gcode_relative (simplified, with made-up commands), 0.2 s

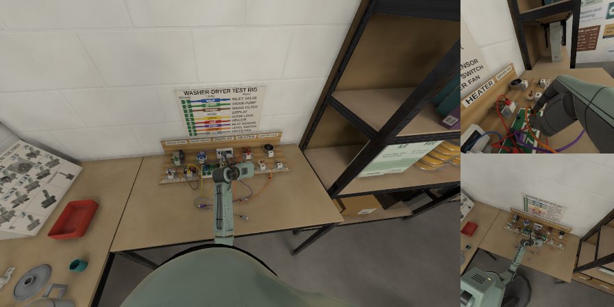R 635 -265 934, 68 -15 -72, -22 -98 0, 1, tips 20 42 147, 22 71 149, 9 54 75, -13 52 67. Base. Head -17 46. Camera 107 -23 1627, 67 -20 -72, -29 -96 0

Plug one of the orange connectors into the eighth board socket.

G91 G1 X2.6 Y0.3 Z-2.4 A-0.2 B-0.3 C-0.3 S0.0
M100 (thumb) -1.4 -10.7 4.1
M100 (index) -2.6 11.0 4.5
